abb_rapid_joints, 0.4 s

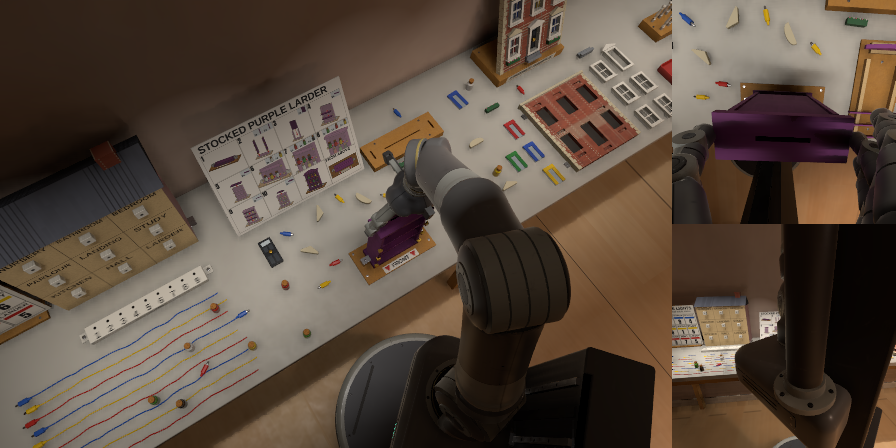R joints 29 11 -34 128 1 43 48, 272 -367 245, 7 -8 -99, -66 -75 1, 147, tips 0 -87 176, 30 99 175, 0 83 179, -30 95 176. Torso joints 843. Base. Camera 277 131 1300, 12 -37 -92, -95 -31 0
MoveAbsJ [29.4,11.1,-33.6,128.3,1.4,43.2,47.8], vmax, fine, tool0;
g_MoveTo 146.7;
Set_thumb [0.0,-87.1,175.9];
Set_index [30.3,99.3,174.9];
Set_middle [0.0,83.0,178.7];
Set_ring [-30.3,95.1,176.3];
Set_torso [843.3];
Set_base [0.0,0.0,0.0];

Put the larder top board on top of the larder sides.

MoveAbsJ [29.5,12.2,-33.3,128.6,2.1,42.0,48.0], vmax, fine, tool0;
g_MoveTo 131.9;
Set_thumb [0.0,-75.6,178.9];
Set_index [30.3,99.2,175.0];
Set_middle [0.0,65.9,182.5];
Set_ring [-30.3,95.2,176.3];
